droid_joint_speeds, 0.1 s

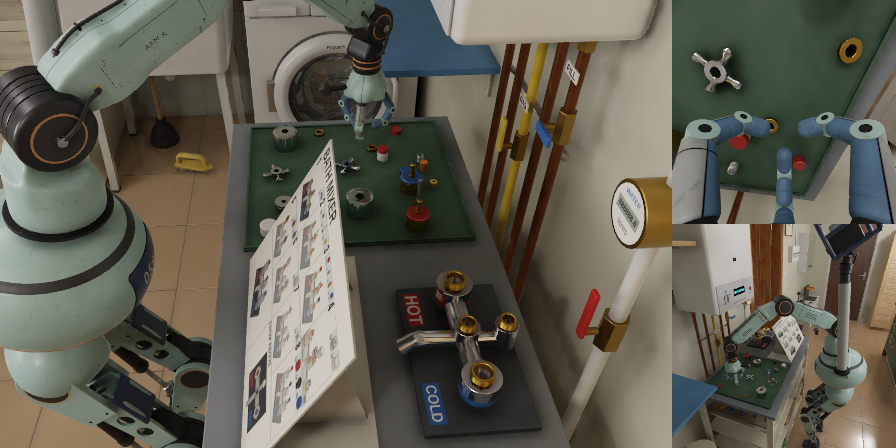R joints -37 53 69 -6 51 -33, 481 376 49, -1 -1 -100, 29 96 -1, 35, tips 0 -25 133, 22 13 133, -22 13 133. Torso joints 269. Base. Camera 349 -807 827, 4 75 -66, 100 -6 0

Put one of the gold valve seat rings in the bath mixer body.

[0.04, -0.02, 0.05, 0.01, -0.07, -0.01, 0.75, 0.000, 0.000, 0.000, 0.000, 0.000, 0.000, 0.000, 0.000, 0.000, 0.000, 0.000, 0.000, 0.00]
